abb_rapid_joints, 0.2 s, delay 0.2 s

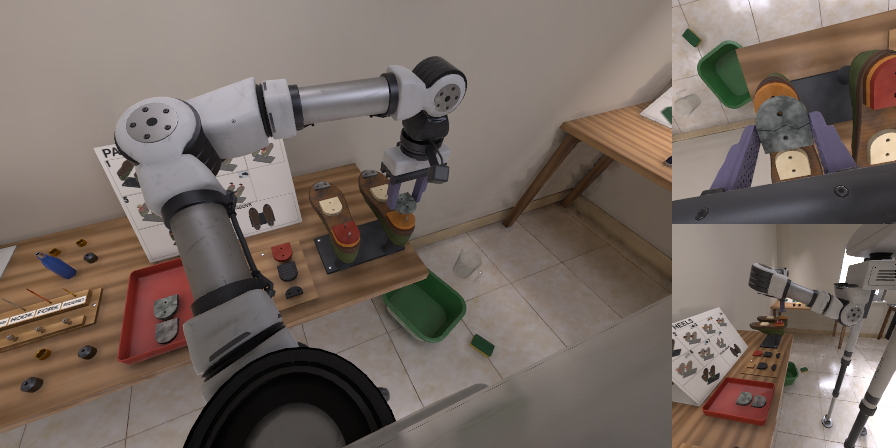R joints -16 109 80 112 69 92 82, 561 -299 221, 0 0 -100, 0 100 0, 49. Torso joints 600. Base. Camera 242 -28 607, 60 -23 -76, -35 -94 0
MoveAbsJ [-16.1,108.7,80.2,111.8,69.1,92.0,82.3], vmax, fine, tool0;
g_MoveTo 48.9;
Set_torso [599.9];
Set_base [0.0,0.0,0.0];

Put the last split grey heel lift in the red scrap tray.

MoveAbsJ [-30.7,107.8,73.6,120.6,66.3,94.7,86.6], vmax, fine, tool0;
g_MoveTo 42.6;
Set_base [0.0,0.1,0.0];
